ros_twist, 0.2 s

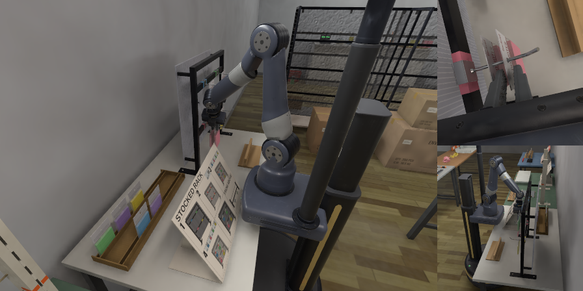R 393 -231 240, 9 -49 -87, -100 -4 -8, 14. Base. Camera 87 706 749, 25 -81 -53, -95 -30 1

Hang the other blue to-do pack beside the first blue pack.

twist: {linear: {x: 0.000, y: 0.000, z: 0.000}, angular: {x: 0.00, y: 0.00, z: 0.00}}
gripper: {position: 0.014}
cmd_vel: {linear: {x: 0.000, y: 0.000}, angular: {z: 0.00}}
